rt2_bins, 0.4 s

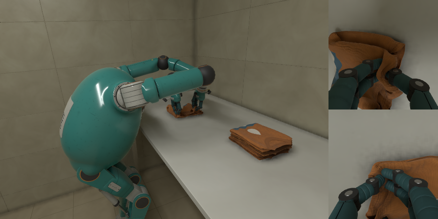R 427 50 40, 18 10 -98, 0 99 10, 0, tips 0 -5 146, 12 5 147, -12 8 148. L 559 40 46, 0 38 -92, 0 -92 -38, 0, tips 0 7 146, 12 -6 147, -12 -6 147. Base. Camera -102 -993 490, 36 87 -34, 91 -40 -5

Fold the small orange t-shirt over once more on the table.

0 128 126 136 128 128 128 255 128 128 128 128 128 128 128 128 128 128 127 135 122 127 128 255 128 128 128 128 128 128 128 128 128 128 128 128
